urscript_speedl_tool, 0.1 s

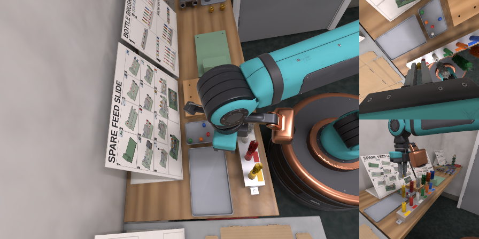R 32 534 189, 5 100 -1, 21 0 98, 12. Camera 731, -16 89 44, 98 18 0

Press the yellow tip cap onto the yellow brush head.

speedl(in_tool([-0.134, -0.076, -0.066, -0.01, 0.10, 0.02]), a=5)
rq_move(255)
